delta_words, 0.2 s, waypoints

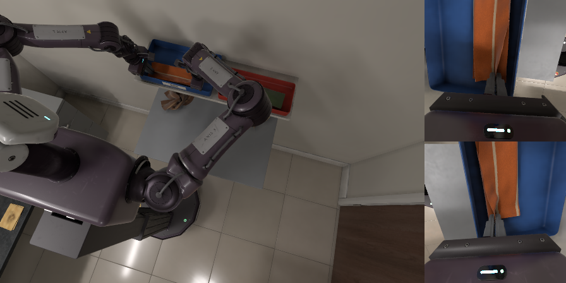R -55 910 538, -5 97 23, 27 -21 94, 2. L -278 910 600, 25 96 14, -27 21 -94, 2. Base. Camera 2041, 0 96 28, 100 0 0

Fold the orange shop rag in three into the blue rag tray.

R down 1 near 1 tipaway 0 open 16 L left 1 down 1 near 2 open 16 B500500500
